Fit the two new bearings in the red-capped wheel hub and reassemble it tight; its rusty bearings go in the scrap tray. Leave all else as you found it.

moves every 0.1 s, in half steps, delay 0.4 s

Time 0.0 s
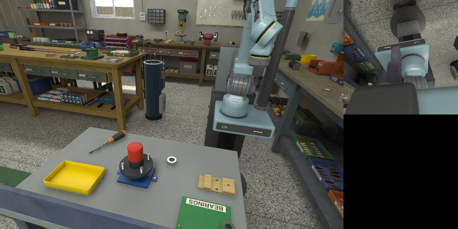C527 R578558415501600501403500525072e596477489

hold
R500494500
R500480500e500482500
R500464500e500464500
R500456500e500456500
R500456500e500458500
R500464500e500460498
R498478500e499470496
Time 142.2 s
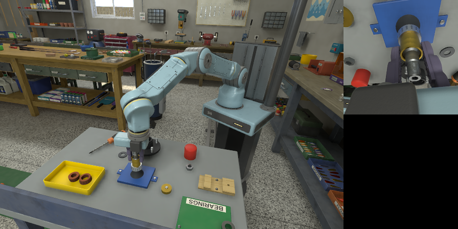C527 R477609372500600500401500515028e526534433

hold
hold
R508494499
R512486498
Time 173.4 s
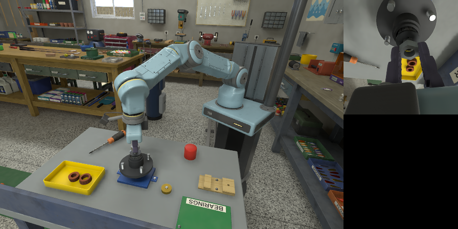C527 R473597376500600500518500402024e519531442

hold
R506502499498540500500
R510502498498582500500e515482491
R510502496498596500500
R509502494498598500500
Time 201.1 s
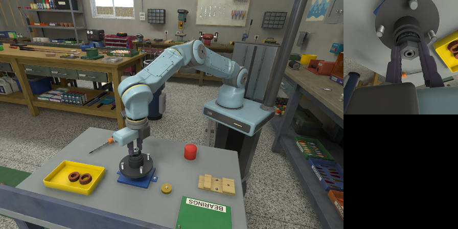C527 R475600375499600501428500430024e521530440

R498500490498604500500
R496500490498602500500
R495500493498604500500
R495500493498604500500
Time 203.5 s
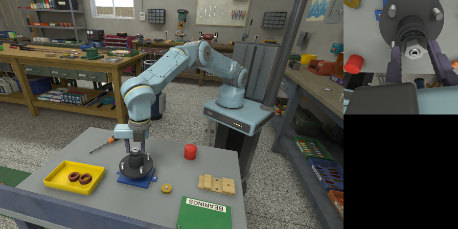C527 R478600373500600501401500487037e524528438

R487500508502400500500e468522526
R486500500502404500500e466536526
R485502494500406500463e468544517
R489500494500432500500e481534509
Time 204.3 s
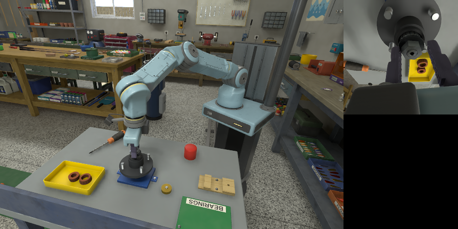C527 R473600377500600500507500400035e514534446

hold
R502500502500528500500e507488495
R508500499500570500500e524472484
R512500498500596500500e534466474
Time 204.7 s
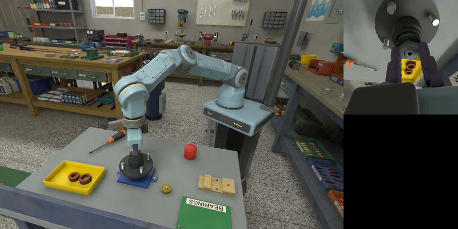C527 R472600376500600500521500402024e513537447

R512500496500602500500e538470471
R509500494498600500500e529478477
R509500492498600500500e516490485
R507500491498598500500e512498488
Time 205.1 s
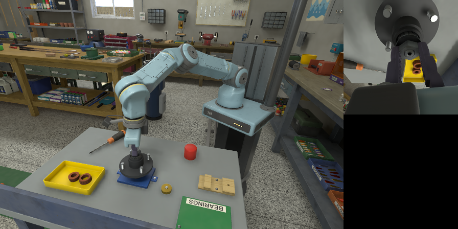C527 R473600376500600500497500400024e515534445

R507500491498600500500
R504498489498604500500
R502498489498604500500
R500498488498604500500
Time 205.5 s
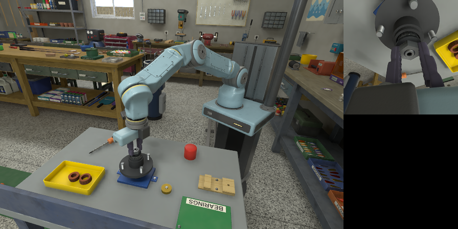C527 R475600375500600501428500431024e521530440

R498498488498604500500
R496498490498604500500
R494498491498602500500
R493498493498604500500
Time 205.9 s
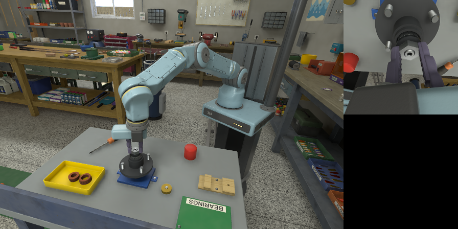C527 R476600373500600501400500501024e524531436

R493498493498604500500
R493498495498582500500
R498498498498542500500
R500498498498512502500
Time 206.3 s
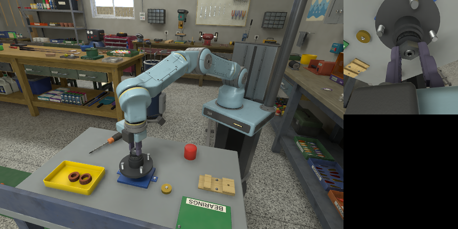C527 R475600371501600501430499572024e526535433

hold
R502498500498500500500
hold
hold
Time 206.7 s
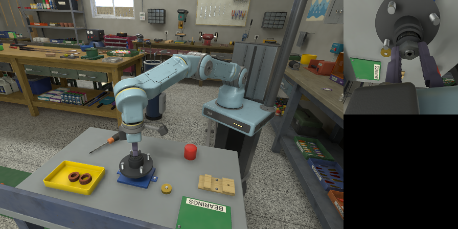C527 R474600370501600501481499598024e527538431

R503498493498500500513
R505498491498492500500
R511498492500450500500
R512500500500408500500
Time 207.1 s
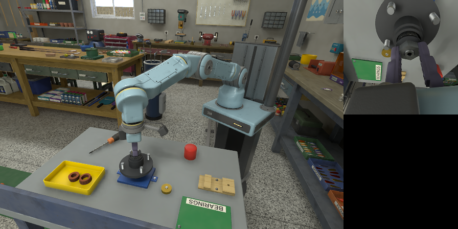C527 R474600370501600501482499598024e527538431

R513498508500390500500
R512498512500388502500
R509500515500388502500
R507502517500390500500
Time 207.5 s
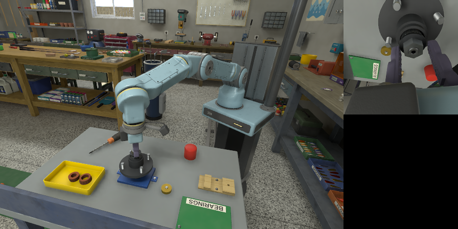C527 R475600369501600501467500594037e527538430

R501500518500390500500
R499500516500392502500e480484528
R494500515500394502500
R492500515500398500500
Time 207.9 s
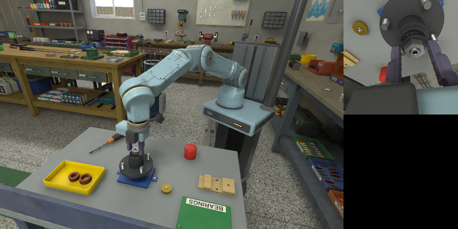C527 R477600371500600501407500538037e527531434

R490500514502398500500
R487500510502400502500
R487502506500402500500e477514520
R486500502500402500500e465528524
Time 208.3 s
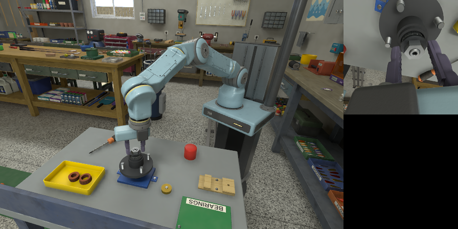C527 R477600375500600500410500457037e523527440

R485500496500402500500e465540522
R489500494500422500463e472540513
R493500497500462500500
R498500500
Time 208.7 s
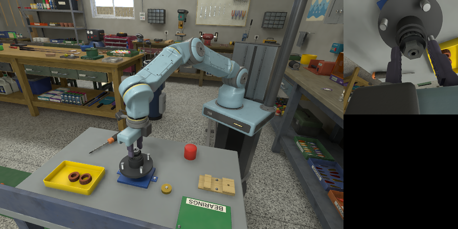C527 R475600377499600500465500406037e519529443

hold
R500500502
hold
R502500502500520500500
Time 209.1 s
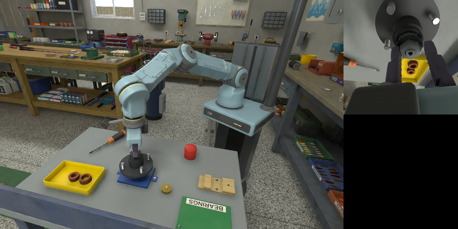C527 R472600376500600500518500402027e513536447

R508500499500560500500e520478485
R512502498500592500500e538464469
R512500496500600498500e541468467
R511500494500600498500e530482475
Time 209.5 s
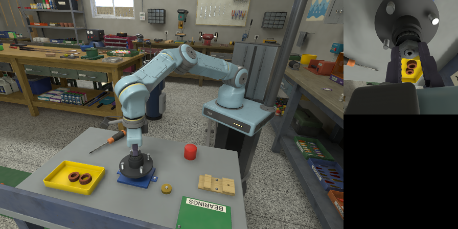C527 R472600376500600499519500402024e513536446

R509500492500600500500
R509500490498602500500
R506500489498604498500
R504500489498604498500
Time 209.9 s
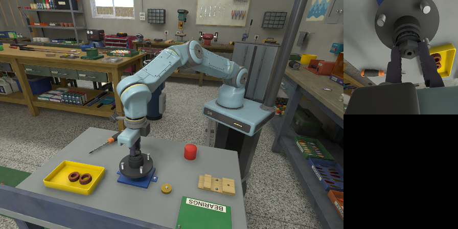C527 R474600376500600500461500408024e520530442

R502500488498606500500
R500500488498608500500
R498500488498606500500
R496500488498606500500
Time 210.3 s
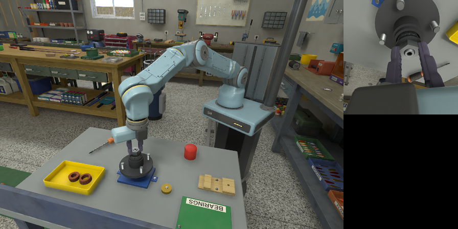C527 R476600374500600501408500461024e523529438

R494500489498608500500
R492500491498606500500
R491500493498606500500
R493500495498578500500
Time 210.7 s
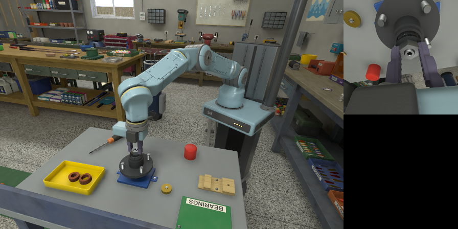C527 R476600372500600501408500540024e526532434

R498500498498534500500
R500500498498508500500
hold
R502500498498500500513
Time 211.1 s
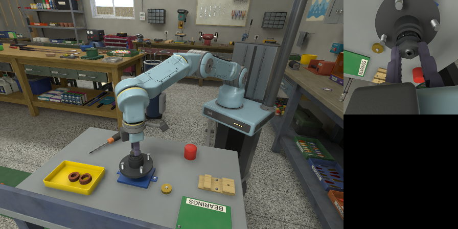C527 R474600370501600501467499594024e527537431

R501498496
R503498491498498500500
R505500493498470500500
R512502498500426502500
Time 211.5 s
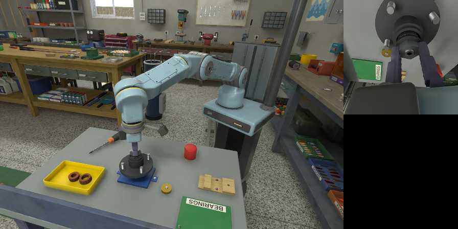C527 R474600370501600501482499598024e527538430

R513500506500398502500
R514498510500390500500
R511500514500390500500
R507500515500390502500
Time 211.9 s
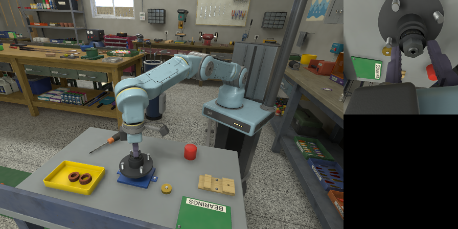C527 R475600369501600500473500596037e527538430

R503500518500390502500
R501500518502390502500
R496500515502392500500e478496528
R489500510500398500500
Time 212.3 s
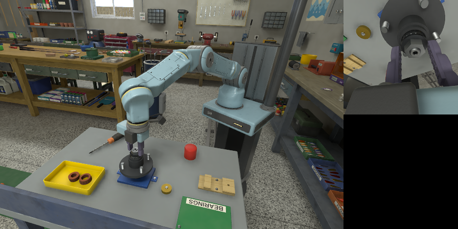C527 R477600371501600500412500548037e527531433

R485500507500420500500
R492498501500458500500
R496500499500490500463
hold
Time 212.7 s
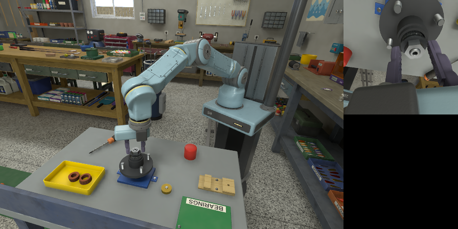C527 R478600374500600501406500466037e524528438

hold
hold
hold
hold
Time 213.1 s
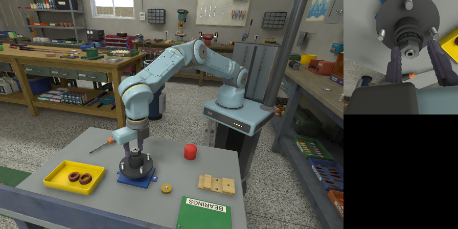C527 R476600375500600500424500434037e522529440

hold
hold
hold
hold
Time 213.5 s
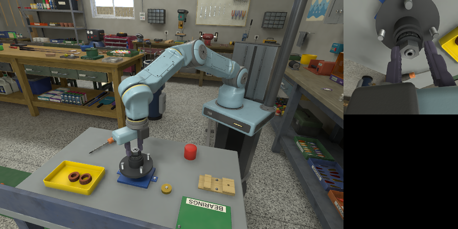C527 R476600375500600500424500435027e522529440

hold
hold
R502502498500528500500
R503502495500554500500
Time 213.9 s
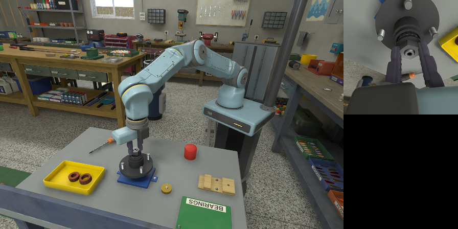C527 R475600375500600500424500435024e522529440

R503502495500552500500
R501502496500542500500
R501502496500538500500
R502500498500538500500
R502500498498538500500
